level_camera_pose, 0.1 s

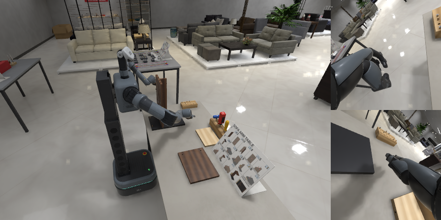R 202 1012 1281, 2 100 1, 39 -2 92, 28, tips 58 103 74, 33 143 96, 6 152 102, -22 144 97. L -85 939 1798, -1 100 -1, -62 -1 -78, 7, tips 17 -30 107, 25 -63 109, 6 -44 75, -13 -40 67. Base. Camera 1799, -1 56 83, 100 1 0
R551753570502600501539498592028t500500500i500500500m500500500r500500500 L479735700499600499438499422007t500500500i500500500m500500500r500500500 B500500500

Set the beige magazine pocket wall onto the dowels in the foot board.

R554753567498600501544500590029i500500501 L479735700499600499438499422008i501499500
